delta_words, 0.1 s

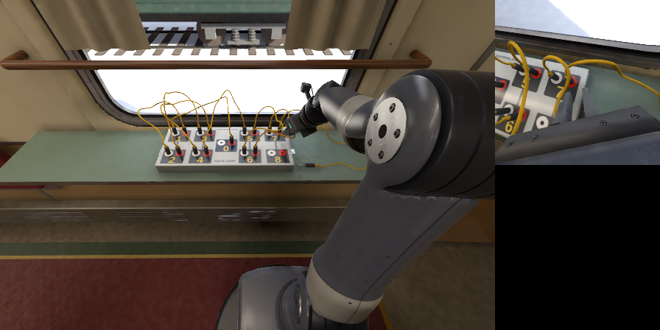R 143 450 533, -26 84 48, 87 -2 50, 21. Base. Head 0 50. Camera 521, 0 76 65, 100 0 0

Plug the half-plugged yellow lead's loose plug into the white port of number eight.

R right 37 up 9 near 6 tipnear 4 ccw 4 tipright 6 open 3 B500500500
